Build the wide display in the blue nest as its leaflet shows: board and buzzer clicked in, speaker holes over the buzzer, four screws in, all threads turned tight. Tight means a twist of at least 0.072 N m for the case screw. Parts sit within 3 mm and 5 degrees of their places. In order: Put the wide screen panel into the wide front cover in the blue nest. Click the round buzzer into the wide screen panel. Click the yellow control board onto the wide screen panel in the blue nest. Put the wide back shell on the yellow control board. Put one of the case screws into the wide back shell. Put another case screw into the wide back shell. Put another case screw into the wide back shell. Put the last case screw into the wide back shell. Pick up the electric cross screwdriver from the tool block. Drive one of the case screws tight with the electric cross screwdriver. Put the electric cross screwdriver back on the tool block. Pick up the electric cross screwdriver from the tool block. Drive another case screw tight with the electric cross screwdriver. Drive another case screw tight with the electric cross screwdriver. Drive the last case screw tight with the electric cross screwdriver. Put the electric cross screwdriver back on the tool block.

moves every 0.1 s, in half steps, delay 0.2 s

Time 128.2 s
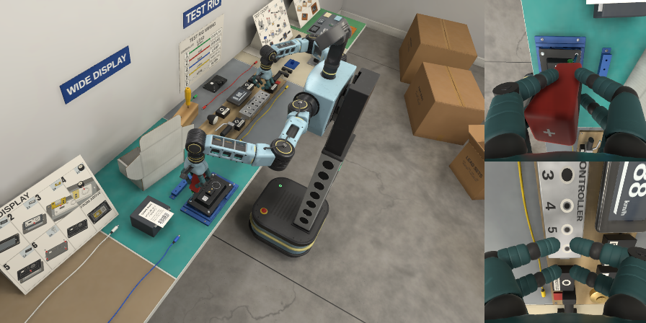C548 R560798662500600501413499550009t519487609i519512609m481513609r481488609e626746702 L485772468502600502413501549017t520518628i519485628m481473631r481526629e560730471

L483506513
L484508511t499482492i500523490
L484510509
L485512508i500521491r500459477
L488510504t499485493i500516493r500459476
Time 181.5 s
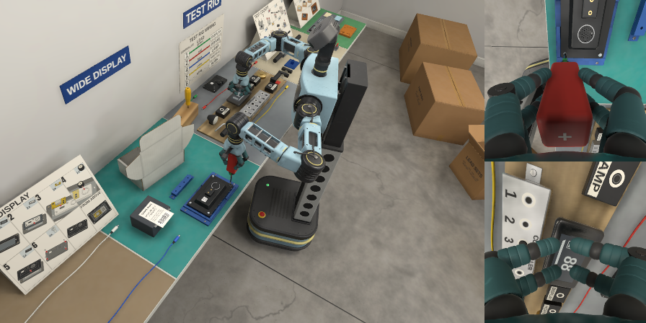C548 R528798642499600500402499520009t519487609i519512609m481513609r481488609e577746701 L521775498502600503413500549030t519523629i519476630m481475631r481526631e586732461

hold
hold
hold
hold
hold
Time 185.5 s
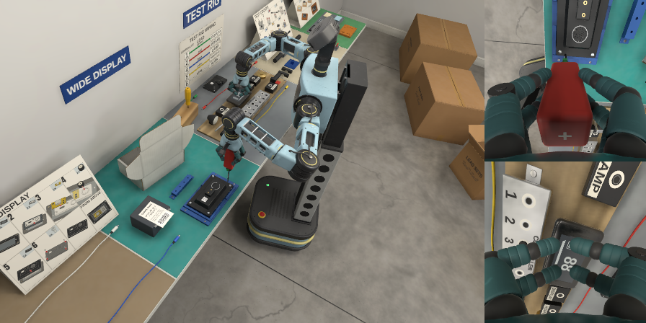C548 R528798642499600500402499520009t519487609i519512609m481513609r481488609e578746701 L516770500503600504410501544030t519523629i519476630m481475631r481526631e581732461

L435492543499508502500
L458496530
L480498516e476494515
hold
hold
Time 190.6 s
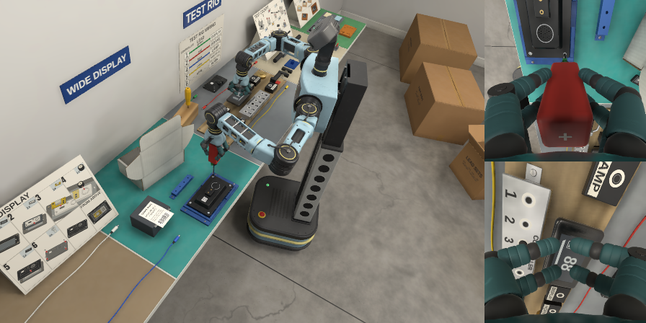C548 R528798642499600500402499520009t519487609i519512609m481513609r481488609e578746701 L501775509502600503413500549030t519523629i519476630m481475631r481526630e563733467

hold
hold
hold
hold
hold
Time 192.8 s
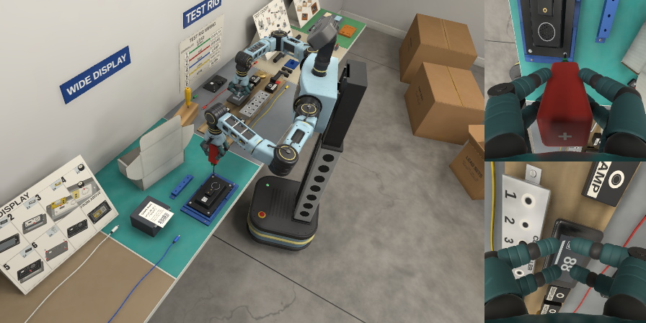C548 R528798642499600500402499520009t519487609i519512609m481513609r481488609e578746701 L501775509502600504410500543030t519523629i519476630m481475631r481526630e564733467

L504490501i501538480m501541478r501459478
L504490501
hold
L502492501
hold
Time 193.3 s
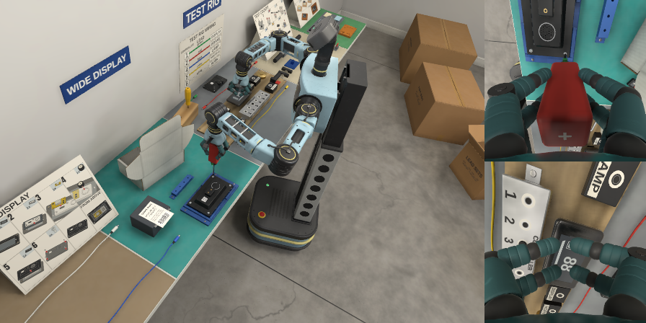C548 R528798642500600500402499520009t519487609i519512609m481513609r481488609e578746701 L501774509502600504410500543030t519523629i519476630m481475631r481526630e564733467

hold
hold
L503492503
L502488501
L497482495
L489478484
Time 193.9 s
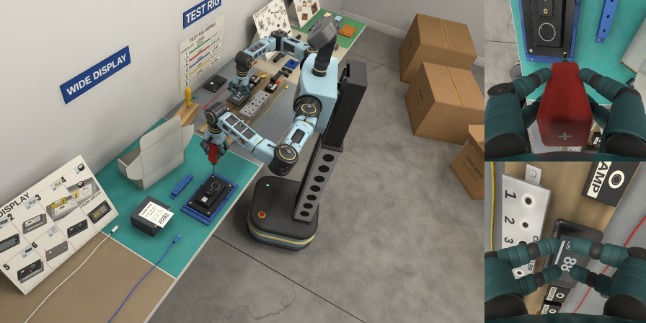C548 R528798642500600500402499520009t519487609i519512609m481513609r481488609e578746701 L501773509502600504410500543030t519523629i519476630m481475631r481526630e563732467

L474476466499502502500
L456476443499504502500
L440480416499506502500
L430484394500506500500
L429488379500506500500
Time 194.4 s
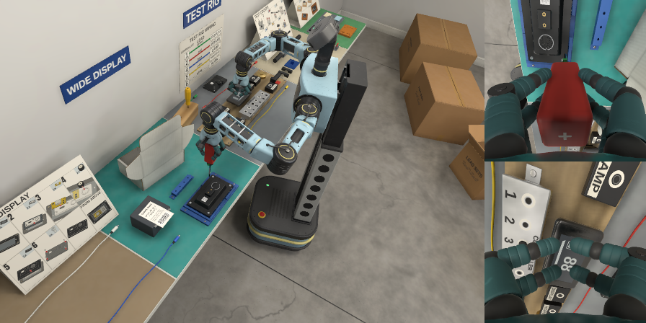C548 R528798642499600500402499520009t519487609i519512609m481513609r481488609e578746701 L495770503502600504410500544030t519523629i519476630m481475631r481526630e562732468

L435490373499508502500
L449492383
L464496401497506503500
L477498429
L488500454
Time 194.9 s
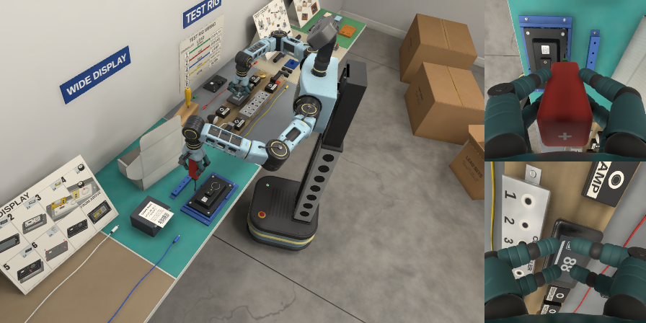C548 R528799642499600500402499520009t519487609i519512609m481513609r481488609e578746701 L482768479502600505412500548030t519523629i519476630m481475631r481526630e555732471

hold
hold
hold
L502496501
hold
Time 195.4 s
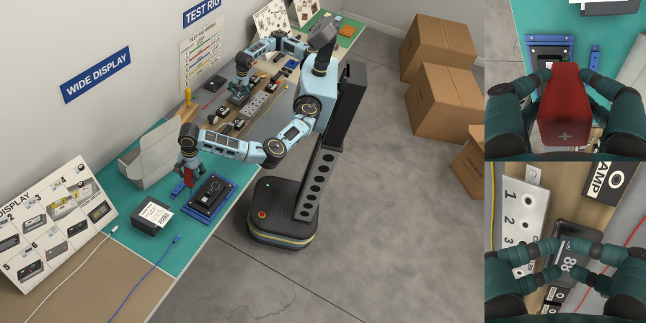C548 R528799642499600500402499520009t519487609i519512609m481513609r481488609e578746701 L479769471502600504413500549030t519523629i519476630m481475631r481526630e553731473

hold
hold
L504500501
L504504501
L502510501
L502516501501500498500
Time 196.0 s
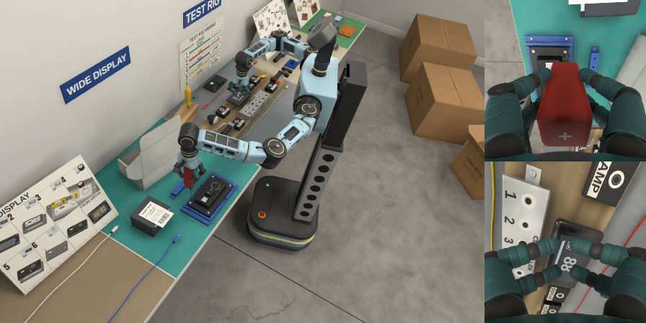C548 R528799642500600500402499520009t519487609i519512609m481513609r481488609e578746701 L479769471502600503413500549030t519523629i519476630m481475631r481526630e553731473

L501520503
L501522503
L503520503
L504516501
L504512501
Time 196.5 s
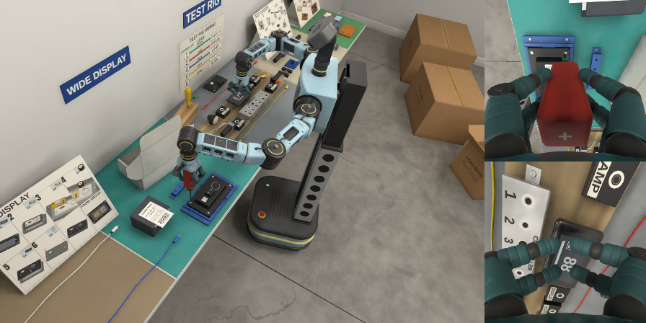C548 R528799642500600500402499520009t519487609i519512609m481513609r481488609e578746701 L478773471503600504413500549030t519523629i519476630m481475631r481526630e553732473

L504508501
L504508501
L502508501
hold
hold
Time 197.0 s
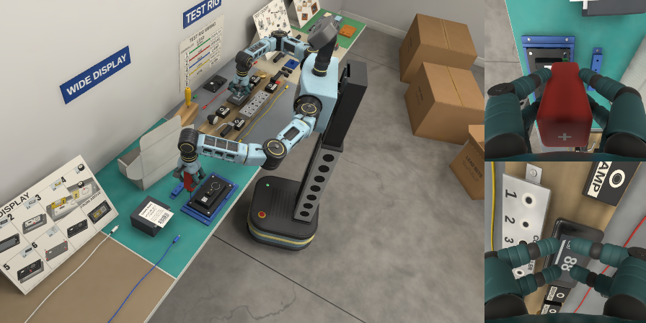C548 R528798642499600500402499520009t519487609i519512609m481513609r481488609e578746701 L479775471502600504413500549030t519523629i519476630m481475631r481526630e553733473

hold
hold
L502508501500502500500
Re500502500 Le500494500
hold
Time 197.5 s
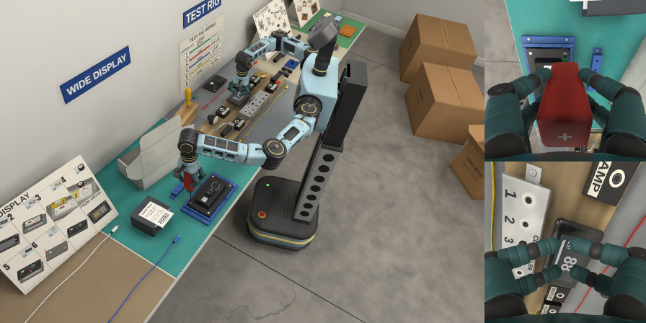C548 R528799642499600500402499520009t519487609i519512609m481513609r481488609e578746701 L479775471502600504413500549030t519523629i519476630m481475631r481526630e553733473

hold
hold
hold
hold
hold
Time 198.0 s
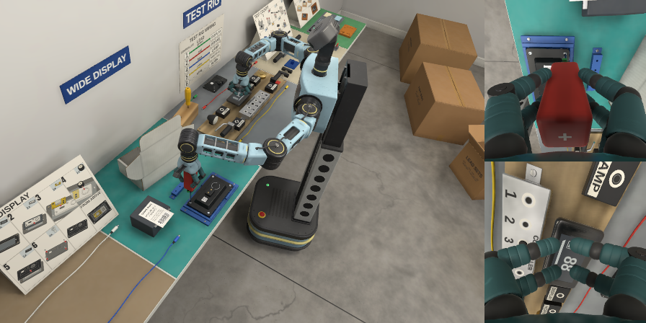C548 R528798642499600500402499520009t519487609i519512609m481513609r481488609e578746701 L479775471502600504413500549030t519523629i519476630m481475631r481526630e553732473

L503506499
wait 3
L503504499
L502502501500502500500
L502500501500500500500
L502498501500496500500
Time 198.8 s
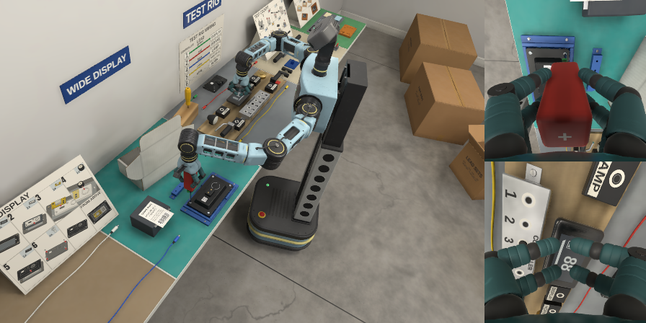C548 R528799642499600500402499520009t519487609i519512609m481513609r481488609e578746701 L479775471502600504412500548030t519523629i519476630m481475631r481526630e553732473

L502498501500494500500
L502496501500494500500
L502496501500494500500
hold
hold
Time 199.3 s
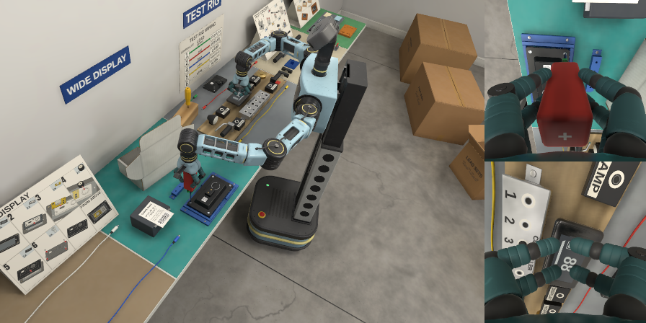C548 R528798642500600500402499520009t519487609i519512609m481513609r481488609e578746701 L479775471502600504410500544030t519523629i519476630m481475631r481526630e553732473

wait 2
L504494501
hold
L504490501
hold
L503488503
hold
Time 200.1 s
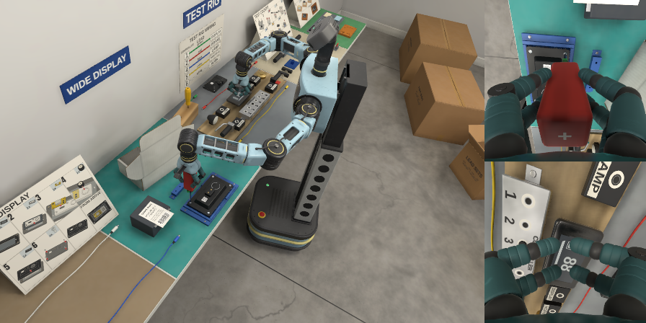C548 R528798642500600500402499520009t519487609i519512609m481513609r481488609e578746701 L479775471502600504410500543030t519523629i519476630m481475631r481526630e553732473

hold
hold
L502494501
hold
hold
hold
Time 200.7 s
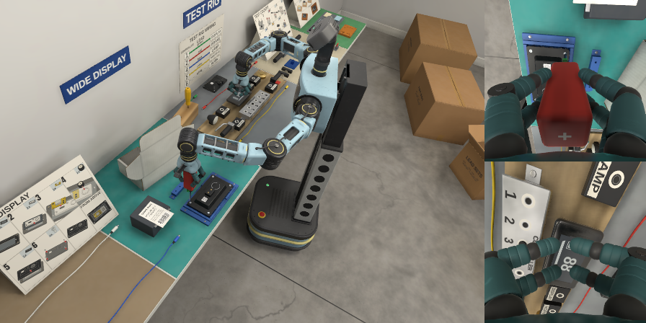C548 R528798642500600500402499520009t519487609i519512609m481513609r481488609e578746701 L479774471502600504410500543030t519523629i519476630m481475631r481526630e553732473

hold
hold
L505496504
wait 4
L504490501
L505486504
L509474511500506500500
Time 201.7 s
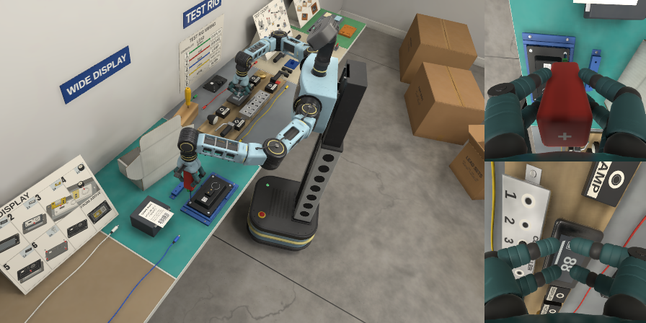C548 R528799642500600500402499520009t519487609i519512609m481513609r481488609e578746701 L479774471502600504410500543030t519523629i519476630m481475631r481526630e553732473

L516466522500514500500
L531460544499528502500
L549460567499544502500
L576468587499560502500
L599478601499572502500
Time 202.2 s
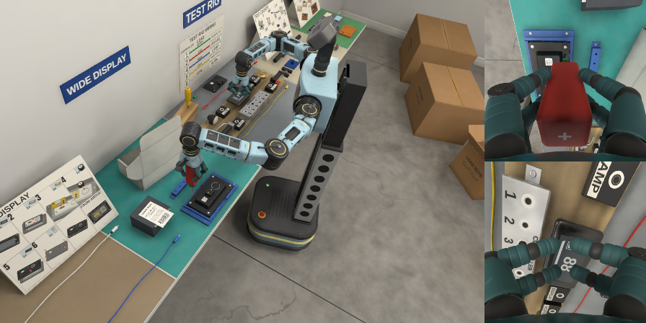C548 R528799642500600500402500520009t519487609i519512609m481513609r481488609e578746701 L481769475502600504414500552030t519523629i519476630m481475631r481526630e555731472

L624486603497580501500
L639492600499582502500
L650496593500584500500
L652498587500584500500
L644498580501578498500
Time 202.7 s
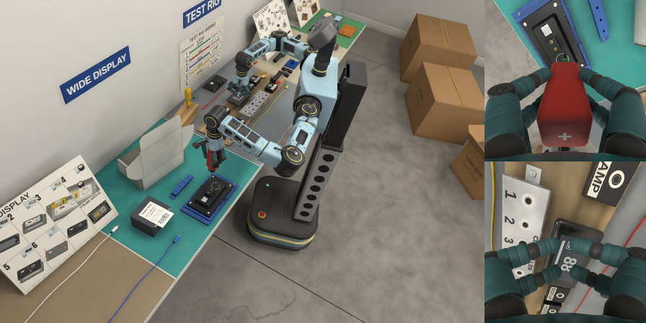C548 R528799642500600500402500520009t519487609i519512609m481513609r481488609e578746701 L502766494500600501451499587030t519523629i519476630m481475631r481526630e568732465

L628498571501568498500
L598498554501552498500
L569498538501538498500
L541498522e512508496
hold
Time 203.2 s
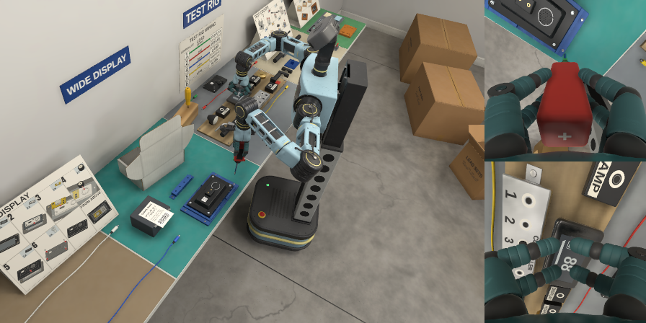C548 R528798642500600500402500520009t519487609i519512609m481513609r481488609e578746701 L528766508499600499497501600030t519523629i519476630m481475631r481526630e584732461

hold
hold
hold
hold
B502500496
B509499483
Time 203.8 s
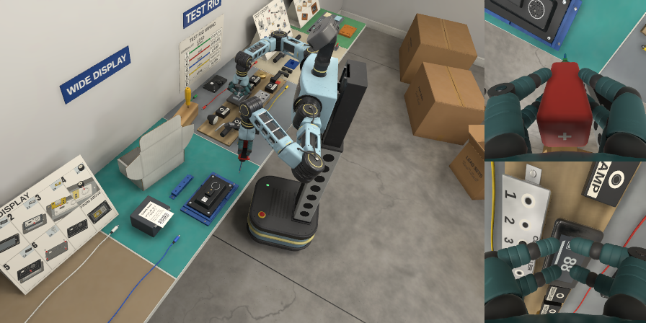C548 R528799642500600500402499520009t519487609i519512609m481513609r481488609e578746701 L531766510500600500504500600030t519523629i519476630m481475631r481526630e586733461

B517497465
B525495449
B530493439
B532493436
B530494439
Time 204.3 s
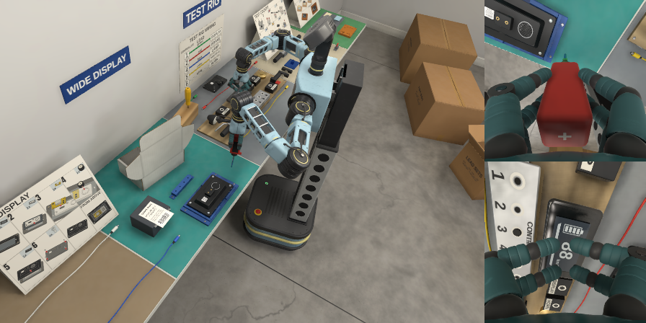C548 R528798653499600501404499529009t519487609i519512609m481513609r481488609e582746707 L519766521500600500513500599030t519523629i519476630m481475631r481526630e568733467

B526495448
B518496463
B509498481
L508496496t500476491i500537481
hold
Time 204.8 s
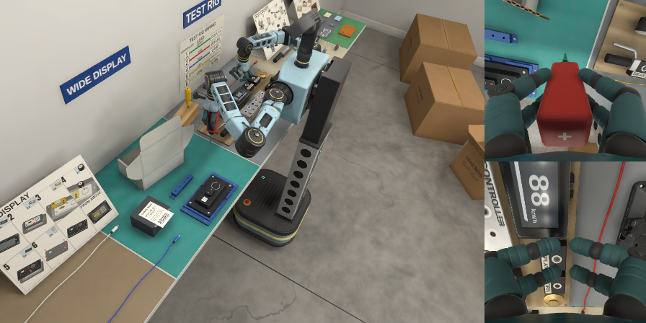C548 R530799677500600500412500547009t519487609i519512609m481513609r481488609e595746719 L495766550500600500532500595030t519523629i519476630m481475631r481526630e533733486

hold
hold
hold
hold
hold
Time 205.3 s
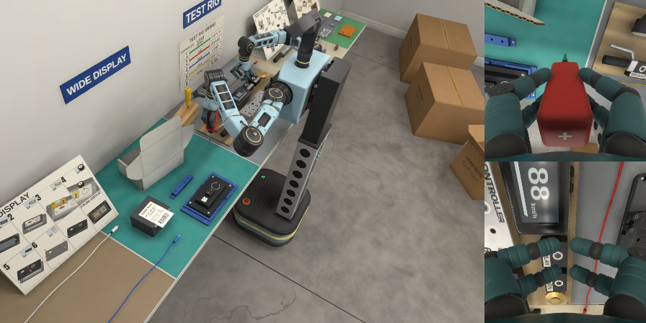C548 R531798678500600501412499548009t519487609i519512609m481513609r481488609e596746719 L494766551500600500533500594030t519523629i519476630m481475631r481526630e531733487

hold
hold
hold
L494494511
L482492523
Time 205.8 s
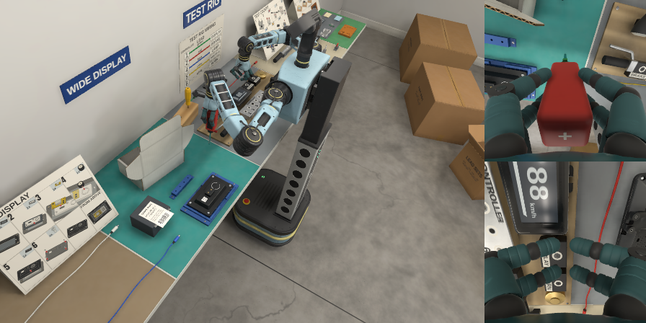C548 R531798678500600501412499548009t519487609i519512609m481513609r481488609e596746719 L494766551500600500533500594030t519523629i519476630m481475631r481526630e531733487

L462486544
L442484565499500497500
L421478590
L407474608499500497500
L399472618
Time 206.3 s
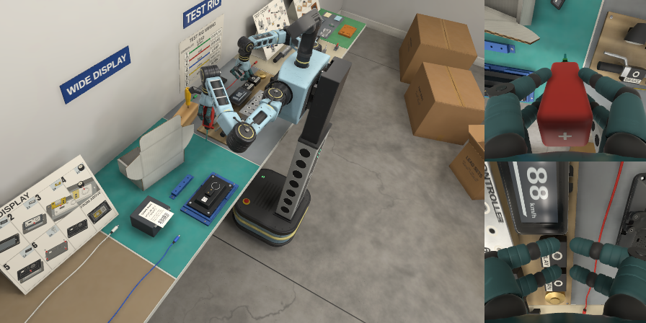C548 R531798678500600501412499548009t519487609i519512609m481513609r481488609e595746719 L489764556501600500533500594030t519523629i519476630m481475631r481526630e523732492

L395472623500502500500e395480629
L398472622500502500500
L402474615500500500500e430466633
L416480598500500500500e450468618
L431488578e468472595
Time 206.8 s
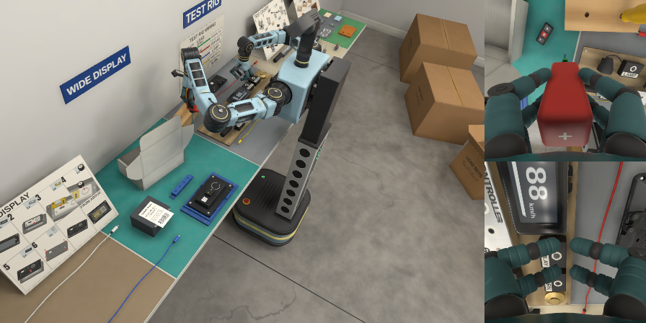C548 R530799678500600501412499548009t519487609i519512609m481513609r481488609e595746719 L468760579504600499534500594030t519523629i519476630m481475631r481526630e500729515

L455494552e479486569
L475498530e488494540
L489498513
hold
hold
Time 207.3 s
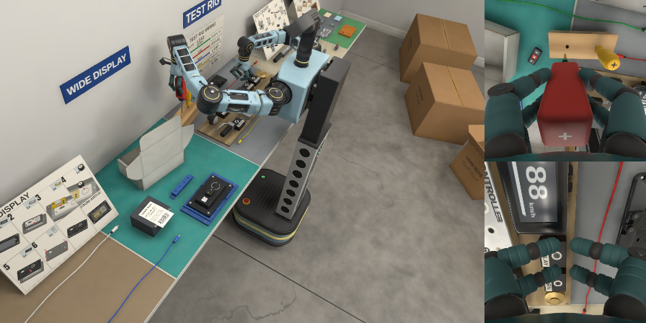C548 R531799678500600500412499548009t519487609i519512609m481513609r481488609e596746719 L455758594505600498534500594030t519523629i519476630m481475631r481526630e493725533

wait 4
L503498499
hold
hold
L503500499
L502502501
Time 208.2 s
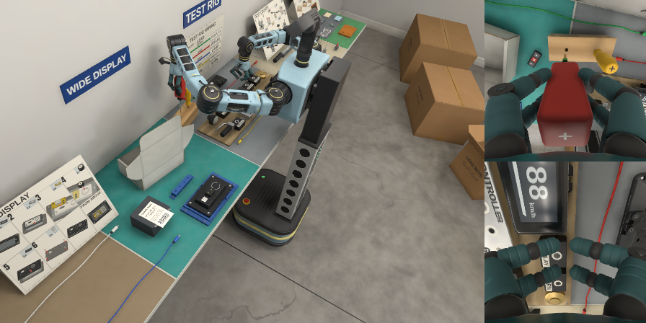C548 R531799678500600500412499548009t519487609i519512609m481513609r481488609e596746719 L454758595504600499534500594030t519523629i519476630m481475631r481526630e492725534

L501508503
L501510504
L503514505
L503516505
L503518503
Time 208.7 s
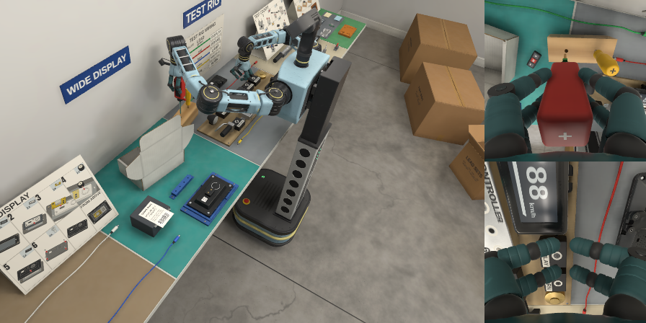C548 R531799678500600500412499548009t519487609i519512609m481513609r481488609e596746719 L454760595504600499534500594030t519523629i519476630m481475631r481526630e492725534

L501518503
L502520501
L502524501
L503532499
L503538499
